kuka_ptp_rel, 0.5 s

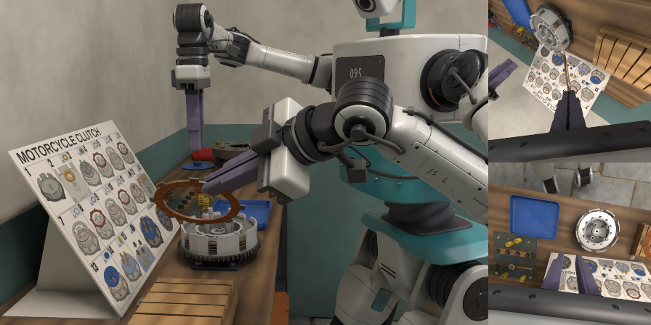R joints 106 20 -89 82 -76 99 -95, 488 -71 1040, 0 0 -100, 38 93 0, 26. L joints 20 51 4 108 95 -72 17, 521 254 1029, 52 -72 -46, 29 65 -70, 2. Torso joints 343. Base. Camera 657 900 1196, -27 -94 -20, -96 28 -2

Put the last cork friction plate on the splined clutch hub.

L: PTP_REL {A1 -5.68, A2 -10.19, A3 -5.71, A4 4.80, A5 3.38, A6 5.43, A7 13.49}
L: GRIP(0.0)
